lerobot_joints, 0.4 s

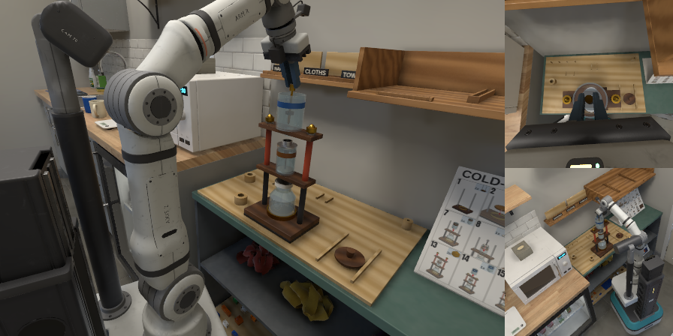R joints -20 -7 69 0 89 1, 440 142 450, 45 17 -87, 34 -94 -1, 15. Torso joints 247. Base. Camera -2 -472 520, 43 81 -40, 89 -46 4
{"j1.pos": -20.4, "j2.pos": -7.1, "j3.pos": 69.3, "j4.pos": 0.2, "j5.pos": 88.7, "j6.pos": 0.6, "grip.pos": 13, "t1.pos": 247.1, "forward.pos": 0.0, "left.pos": 0.0, "turn_left.pos": 0.0}

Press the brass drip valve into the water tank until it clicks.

{"j1.pos": -20.3, "j2.pos": -7.4, "j3.pos": 70.0, "j4.pos": 0.3, "j5.pos": 88.3, "j6.pos": 0.5, "grip.pos": 0, "t1.pos": 247.1, "forward.pos": 0.0, "left.pos": 0.0, "turn_left.pos": 0.0}
